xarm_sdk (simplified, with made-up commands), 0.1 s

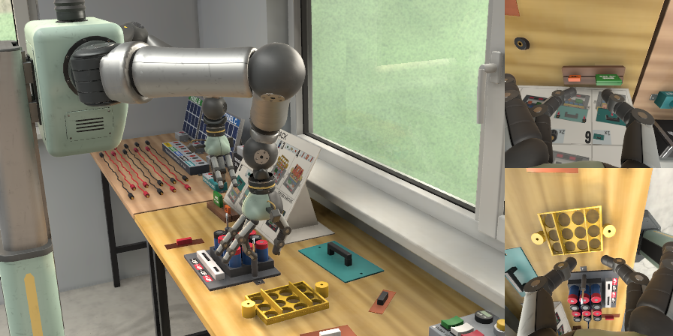R 390 -239 142, 1 0 -100, -100 0 -1, 37, tips 0 -28 145, 23 102 129, 0 27 147, -23 102 129. L 492 364 124, 0 -1 -100, 5 100 -1, 38, tips 0 29 145, 23 -102 129, 0 -27 146, -23 -100 131. Base. Camera -125 -1477 754, 35 89 -29, 92 -38 -4
right.set_servo_cartesian([389.8, -238.6, 141.8, -179.7, -0.1, -90.2])
right.set_gripper_position(252)
right.move_thumb(0.0, -28.4, 144.8)
right.move_index(23.0, 102.3, 129.0)
right.move_middle(0.0, 26.6, 146.6)
right.move_ring(-23.0, 102.4, 129.3)
left.set_servo_cartesian([492.2, 364.4, 123.8, -179.7, 0.0, 177.3])
left.set_gripper_position(258)
left.move_thumb(0.0, 28.9, 144.7)
left.move_index(23.0, -102.4, 129.3)
left.move_middle(0.0, -27.0, 146.2)
left.move_ring(-23.0, -100.0, 131.5)
base.move(0.0, 0.0, 0.0)

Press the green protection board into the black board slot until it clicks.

right.set_servo_cartesian([389.9, -238.3, 141.8, -179.7, -0.1, -90.2])
right.set_gripper_position(251)
right.move_thumb(0.0, -28.9, 144.7)
right.move_index(23.0, 102.0, 129.3)
right.move_middle(0.0, 25.9, 146.5)
right.move_ring(-23.0, 102.3, 129.4)
left.set_servo_cartesian([499.7, 402.0, 106.1, -179.9, 0.4, 181.5])
left.set_gripper_position(255)
left.move_thumb(0.0, 29.3, 144.7)
left.move_index(23.0, -102.3, 129.4)
left.move_middle(0.0, -27.3, 146.2)
left.move_ring(-23.0, -103.2, 128.4)
base.move(0.1, -0.1, 0.0)
